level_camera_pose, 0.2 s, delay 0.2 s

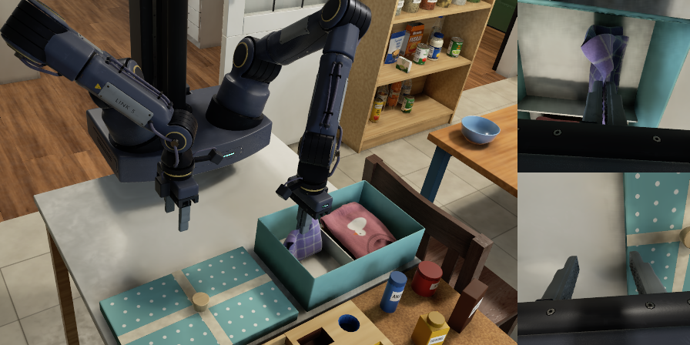R -105 793 909, -1 100 0, 54 1 -84, 60. L 190 841 958, 1 100 -1, -58 1 82, 3. Base. Camera 945, 6 58 81, 99 -10 0
R474698477499600500554501416060 L548710490501600499442501582003 B500500500

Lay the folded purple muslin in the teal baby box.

L551715485501600498442502582000
